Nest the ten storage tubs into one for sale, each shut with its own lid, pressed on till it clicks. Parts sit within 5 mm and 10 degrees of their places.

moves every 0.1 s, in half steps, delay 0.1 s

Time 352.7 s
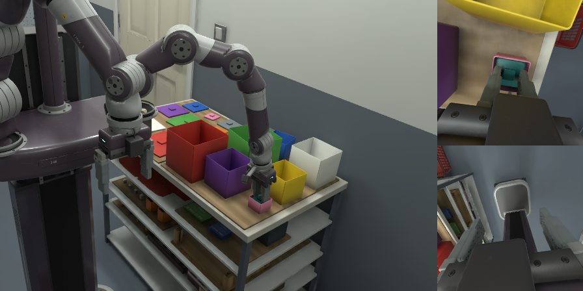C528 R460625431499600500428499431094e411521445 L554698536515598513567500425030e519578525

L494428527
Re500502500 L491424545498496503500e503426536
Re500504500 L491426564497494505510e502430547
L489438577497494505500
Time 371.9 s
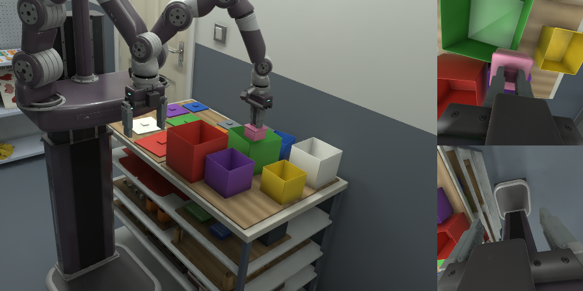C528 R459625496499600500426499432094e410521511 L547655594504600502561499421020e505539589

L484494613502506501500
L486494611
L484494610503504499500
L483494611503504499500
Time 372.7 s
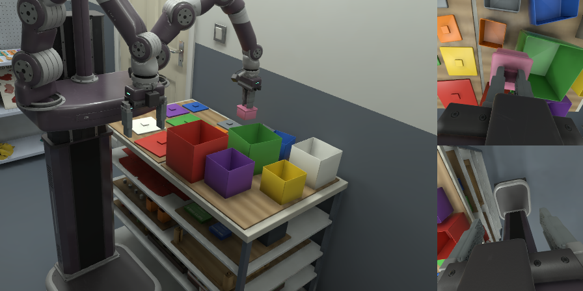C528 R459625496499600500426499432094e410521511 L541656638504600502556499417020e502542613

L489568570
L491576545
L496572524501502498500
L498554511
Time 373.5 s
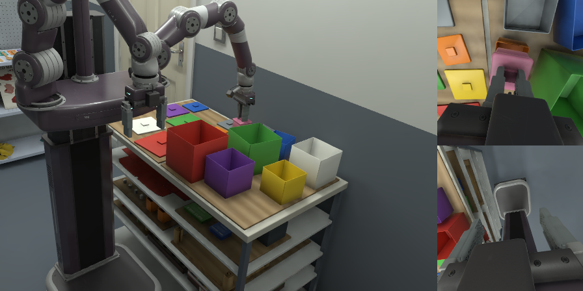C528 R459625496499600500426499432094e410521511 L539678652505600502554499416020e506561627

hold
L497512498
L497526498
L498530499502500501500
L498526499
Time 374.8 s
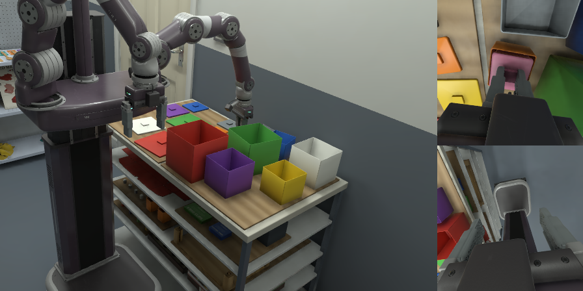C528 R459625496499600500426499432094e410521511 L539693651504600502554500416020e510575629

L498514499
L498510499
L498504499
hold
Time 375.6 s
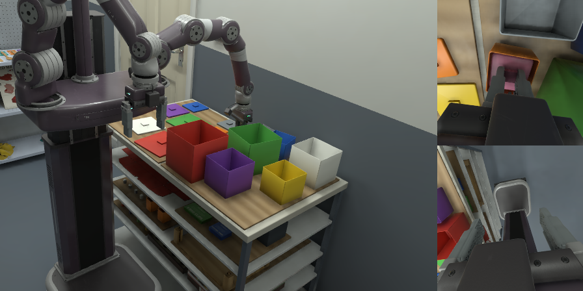C528 R459625496499600500426499432094e410521511 L539697651504600503554500416031e511578630

hold
L498496499
L496482502
L491468506500498500500
L477464523501492498500
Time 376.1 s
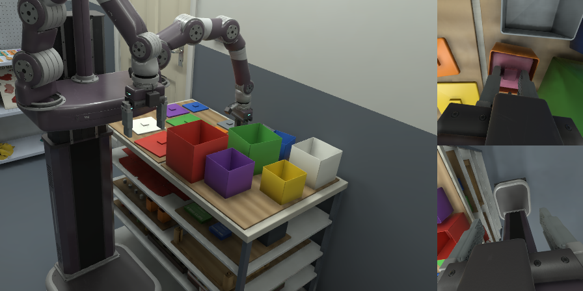C528 R459625496499600500426499432094e410521511 L539695652504600503554500416031e511577630

L463470540501486498500
Re502502501 L448482559502482497500e469482542
L438494571502478497511
L434504576502476497500
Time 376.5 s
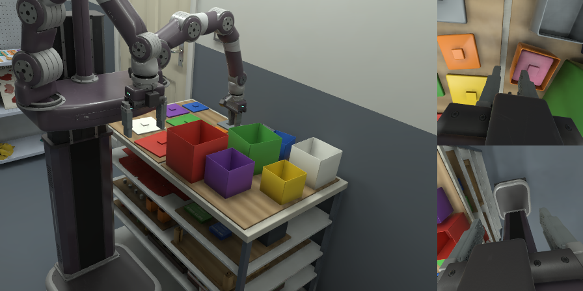C528 R459625496499600500426499432094e410521511 L528690664506600504565500424040e503571638

L436506573504476498500
L443506563503480499500
L453504552503484499500
L465504537503488499500
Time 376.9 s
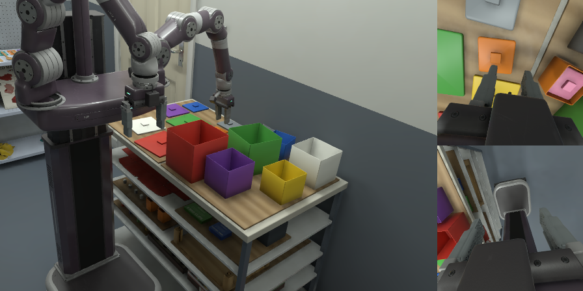C528 R459625496499600500426499432094e410521511 L516692677506600507576499435042e494573646

L477502523503492499500
L488500511
L495498504502498501500
L498498499
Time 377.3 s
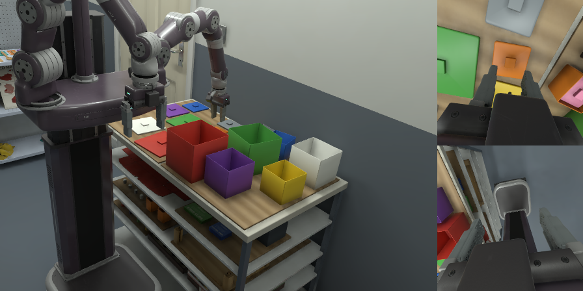C528 R459625496499600500426499432094e410521511 L513692681506599508578500438042e492574648

hold
L499500497
L499510497
L499526497
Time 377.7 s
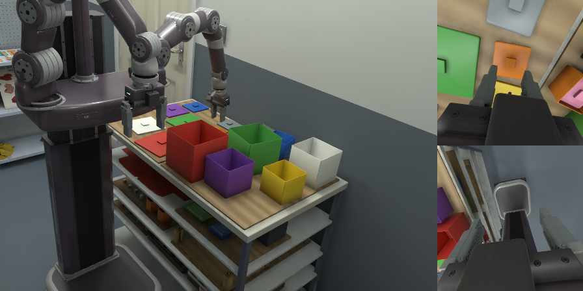C528 R459625496499600500426499432094e410521511 L513693681506599508578500438042e492574648

L501540498
L500548500
L500542500
L498534499
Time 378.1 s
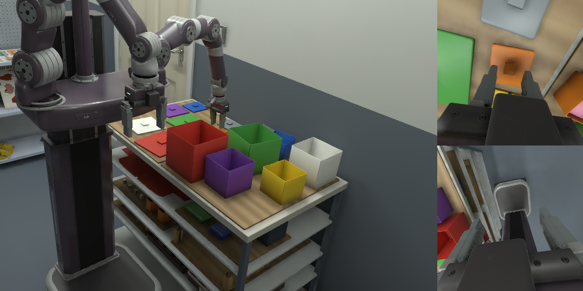C528 R459625496499600500426499432094e410521511 L514703681506600508578500438042e493584649

L498524499
L498516499
hold
L499500497
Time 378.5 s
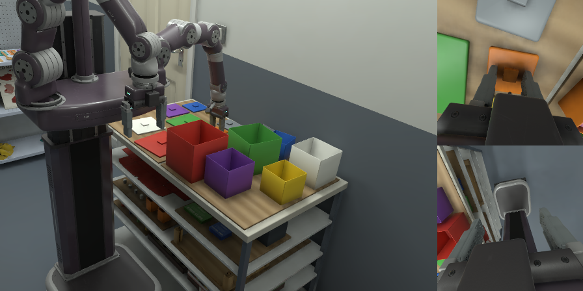C528 R459625496499600500426499432094e410521511 L514707681506599508578500438042e493587649

hold
L498500499500500500460
L498500499500498500460
L498500499500500500472
L499500497500500500500
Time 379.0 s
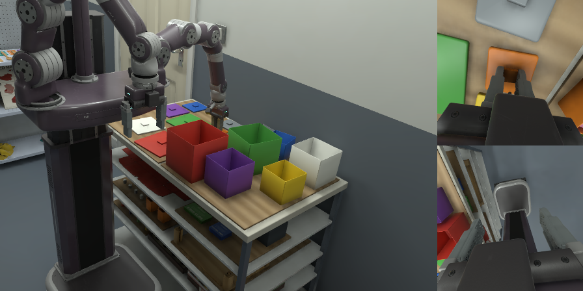C528 R459625496499600500426499432094e410521511 L514707681506599508578500438022e493588649

hold
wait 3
L499480497
L501460496
L507438490500504500500
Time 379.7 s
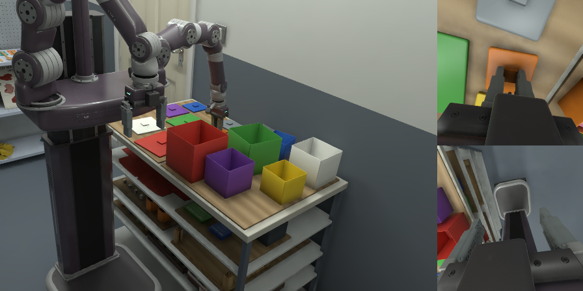C528 R459625496499600500426499432094e410521511 L514706681506599508579500438022e493586649

L513426480500508500500
L527430467500512500500
L540446455498518499500
L556468439497524501500
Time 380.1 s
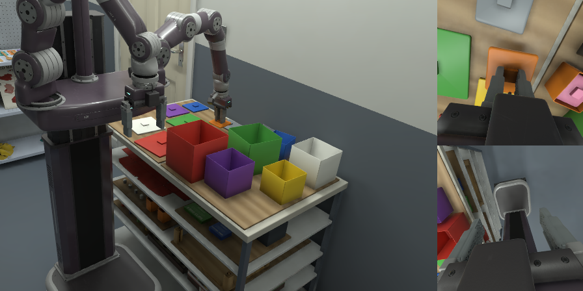C528 R459625496499600500426499432094e410521511 L517692677507599509575501434022e495573645

L564484427499528502500
L562494429500528500500
L553498439498524499500
L539500454498518499500
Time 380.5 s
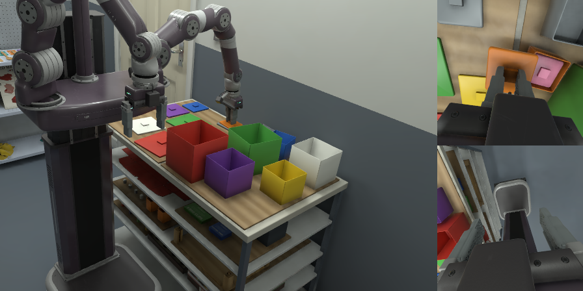C528 R459625496499600500426499432094e410521511 L530688663507600507561501421022e503569636

L523498470499512497500
L510498485
hold
hold
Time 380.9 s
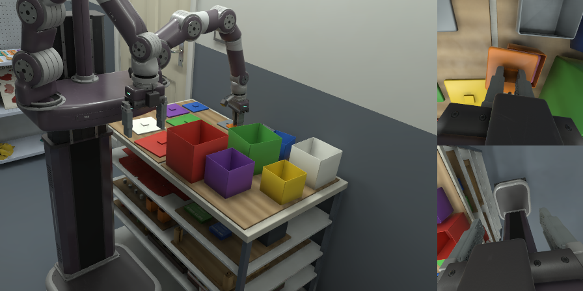C528 R459625496499600500426499432094e410521511 L536688656509599506554500416022e507569632

L498498499
hold
hold
L498498499
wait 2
L506494487
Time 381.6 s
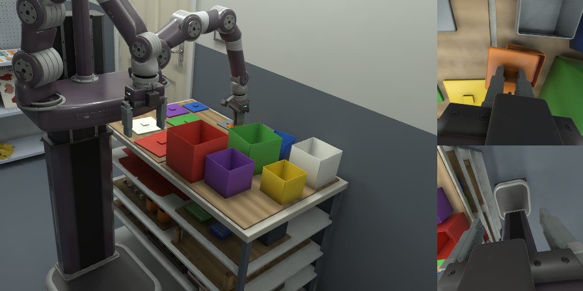C528 R459625496499600500426499432094e410521511 L536688656509599506554500416022e507569632

L514492476
L515502474501500503500
L512512479
L506518487
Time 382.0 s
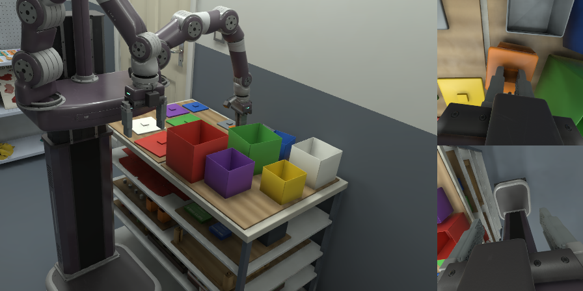C528 R459625496499600500426499432094e410521511 L539689652508600506554501416022e509569629

L501518496
L498514499
L497510501
L498508499
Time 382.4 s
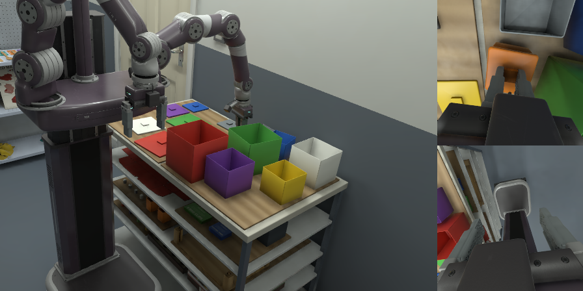C528 R459625496499600500426499432094e410521511 L540693651508600506554501416022e510572629

L498508499
hold
hold
hold
L498508499
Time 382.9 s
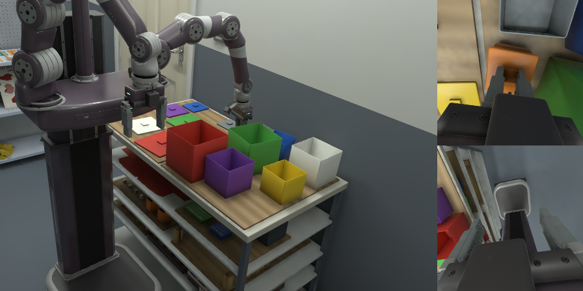C528 R459625496499600500426499432094e410521511 L540694651508600506554501416022e511574629

L498516499
L497522501
L497528501
L498528499
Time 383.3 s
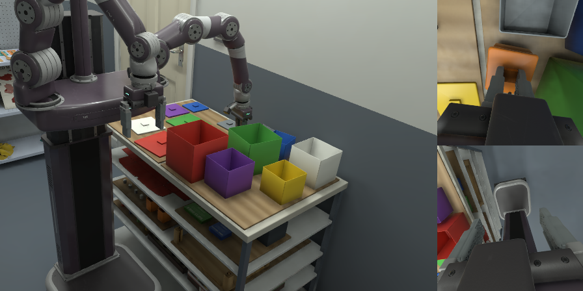C528 R459625496499600500426499432094e410521511 L540694651508599506554500416022e511575629

L498528499
hold
hold
L498510499
L498490499
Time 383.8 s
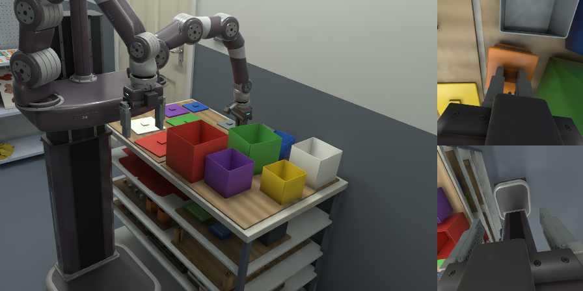C528 R458626496499600500426499432094e410521511 L540694651508599506554501416022e511575629

L498456499
L498420499
L498404499
L508406503
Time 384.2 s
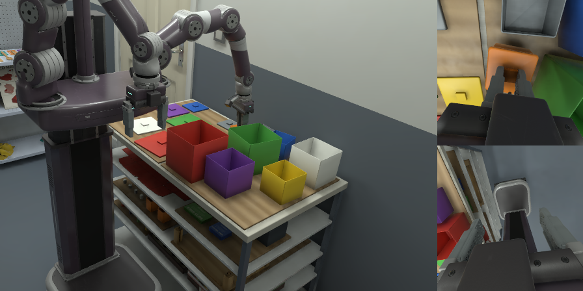C528 R460625496499600500426499432094e410522511 L540684651508600506554501416022e509567628

L525424512500498500500
L544446520500494500500
L565468529500492500500
L576486534500492500500
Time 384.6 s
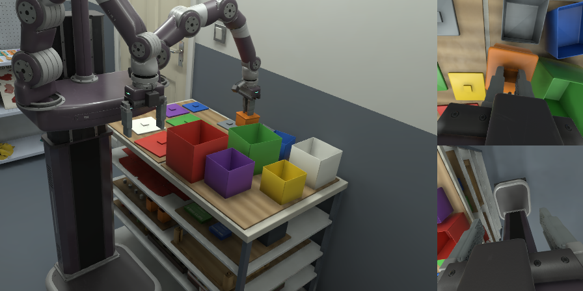C528 R459625496499600500426499432094e410521511 L547670654507600506557501418022e507558625

L571498534501492498500
L560500529502492497500
L546500521502494497500
L530500513501496498500
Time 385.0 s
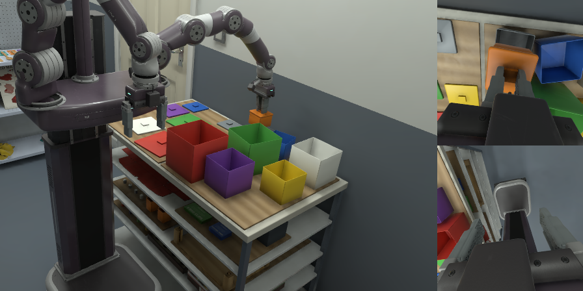C528 R459625496499600500426499432094e410521511 L563670662507600507562501421022e513570626

L516498506
hold
hold
L496498499
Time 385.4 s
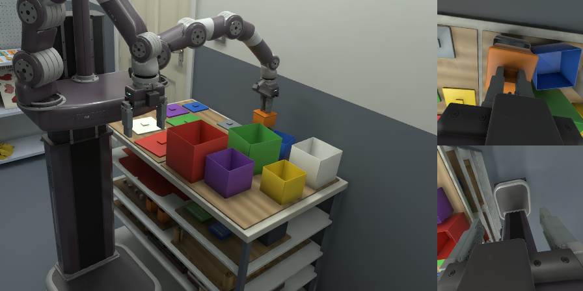C528 R459625496499600500426499432094e410521511 L565670663507599507562501422022e514572627

hold
hold
hold
L497498501
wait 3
L496508499
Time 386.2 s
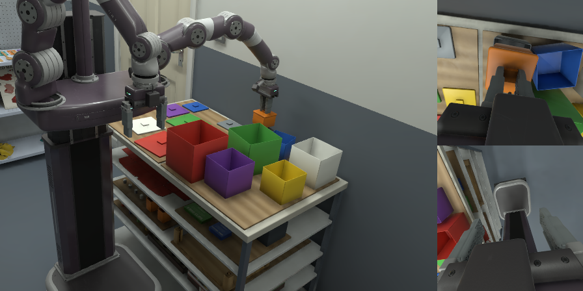C528 R459625496499600500426499432094e410521511 L565670663507599507562501422022e514572627

L496520499
L497526501
L497526501
L497526501
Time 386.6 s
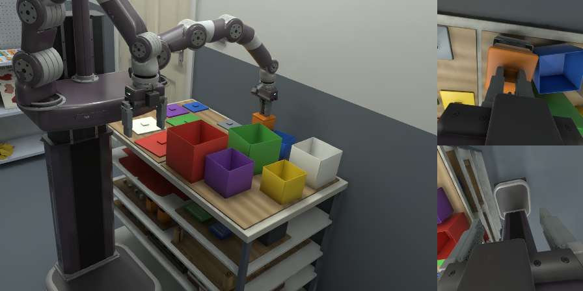C528 R459625496499600500426499432094e410521511 L565675663507600507562501422022e514575627

L498524499
L497528498
L498530499
L497536498
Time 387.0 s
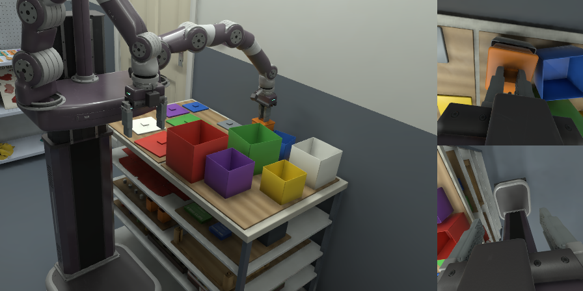C528 R459625496499600500426499432094e410521511 L564682663507600507562501422022e515580628

L498534499
L497530501
L497524501
L497518498
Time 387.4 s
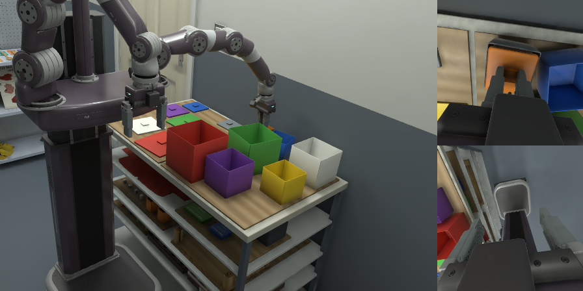C528 R459625496499600500426499432094e410521511 L565689663507600507562501422022e516587628

L497514498
L498512499
L497510501
hold
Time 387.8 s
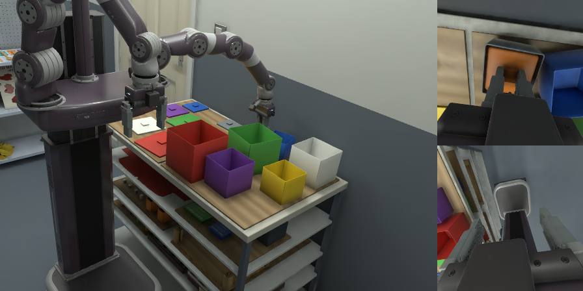C528 R459625496499600500426499432094e410521511 L564693663507600507562501422022e516591628

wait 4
L498496499
hold
hold
L498496499498500499511
hold
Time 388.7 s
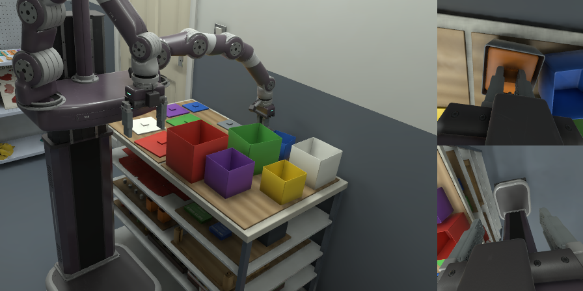C528 R459625496499600500426499432094e410521511 L564693663507599507562501422022e516592628

L497498498
hold
L497488501
L495470504
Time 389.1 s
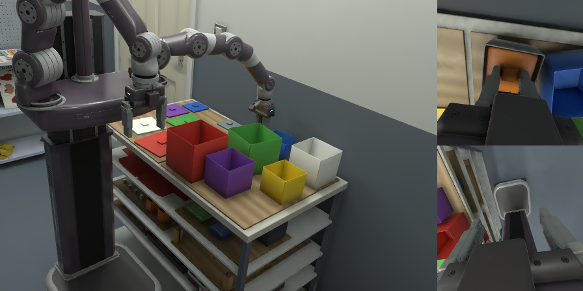C528 R459625496499600500426499432094e410521511 L564693663508600506562500422033e516591629

L484460513501498498500
L468462529
L452474550501496498500
L440492568501494498500
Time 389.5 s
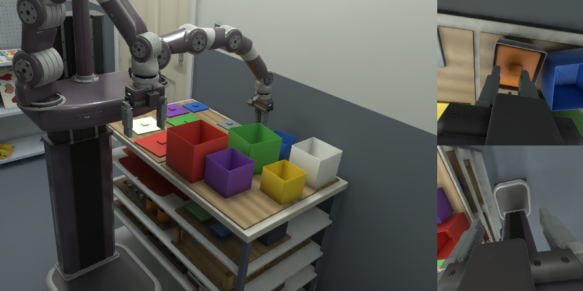C528 R459625496499600500426499432094e410521511 L561687666508599507563500422033e514584630

L430508578501494498510
L426514581503494499500
L425516582503494499500
L426516581504494498500
